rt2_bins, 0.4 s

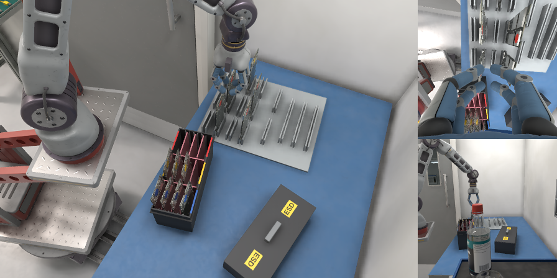R 727 171 214, -2 0 -100, 99 -14 -2, 9, tips 18 -12 147, 18 13 146, -18 13 146, -18 -12 147. Base. Camera 763 -469 916, -8 54 -84, 99 14 0

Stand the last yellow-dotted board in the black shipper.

0 154 201 127 128 126 118 236 128 128 128 128 128 128 128 128 128 128 128 128 128 128 128
